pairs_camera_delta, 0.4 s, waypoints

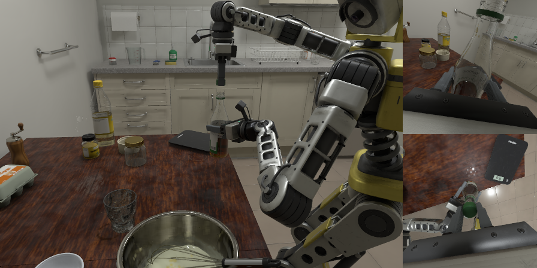R 64 -175 913, -1 93 37, 1 -37 93, 30. L 56 -30 983, -66 -12 74, 74 -25 62, 64. Camera 1261, 1 -93 -38

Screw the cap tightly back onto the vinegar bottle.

R: position x=+2 y=+10 z=+5 grip=-6 | L: position x=+0 y=-1 z=-1 rotation rx=+0.2 ry=+0.0 rz=+0.0 grip=-10
